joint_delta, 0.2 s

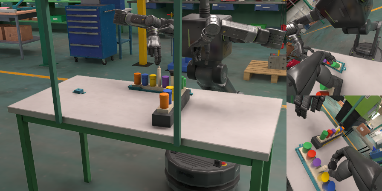R joints 118 50 -98 130 79 -61 49, 409 -95 178, 0 0 -100, 80 60 0, 26, tips 15 25 124, 24 65 125, 6 66 125, -10 43 56, -22 42 51. L joints 101 52 -78 106 131 -87 -62, 375 159 202, 0 0 -100, 50 87 0, 60, tips 15 -9 125, 24 -84 125, 6 -84 125, -10 -40 66, -22 -39 59. Torso joints 223. Base. Camera 1934 921 632, -76 -56 -34, -58 81 -3

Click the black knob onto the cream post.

R503496505514501493518485t502518495i498491497m499491497r500500500l501499501 L500500500499500500500501t500500500i500500500m500500500r500500499l501500500 B500500500
